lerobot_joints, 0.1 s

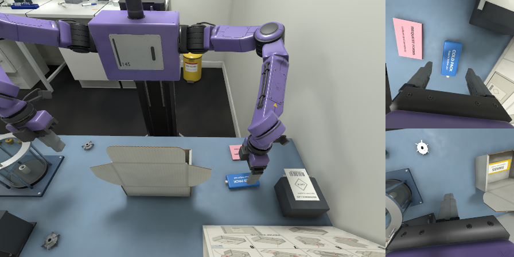R joints 126 46 53 98 -33 -83 63, 522 -191 191, 0 22 -97, 1 97 22, 0. L joints 119 58 43 85 -48 -84 -45, 540 414 88, 0 0 -100, 100 7 0, 82. Torso joints 701. Base. Camera 876 211 655, -68 2 -73, 1 100 2
{"right_j1.pos": 126.4, "right_j2.pos": 45.7, "right_j3.pos": 52.8, "right_j4.pos": 98.2, "right_j5.pos": -32.8, "right_j6.pos": -82.5, "right_j7.pos": 63.4, "right_grip.pos": 0, "left_j1.pos": 119.2, "left_j2.pos": 58.5, "left_j3.pos": 42.9, "left_j4.pos": 85.0, "left_j5.pos": -48.0, "left_j6.pos": -83.8, "left_j7.pos": -44.7, "left_grip.pos": 87, "t1.pos": 700.9, "forward.pos": 0.0, "left.pos": 0.0, "turn_left.pos": 0.0}

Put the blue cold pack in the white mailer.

{"right_j1.pos": 126.4, "right_j2.pos": 45.8, "right_j3.pos": 52.8, "right_j4.pos": 98.2, "right_j5.pos": -32.8, "right_j6.pos": -82.6, "right_j7.pos": 63.4, "right_grip.pos": 0, "left_j1.pos": 115.8, "left_j2.pos": 57.8, "left_j3.pos": 42.7, "left_j4.pos": 84.4, "left_j5.pos": -50.5, "left_j6.pos": -79.3, "left_j7.pos": -46.0, "left_grip.pos": 87, "t1.pos": 700.9, "forward.pos": 0.0, "left.pos": 0.0, "turn_left.pos": 0.0}
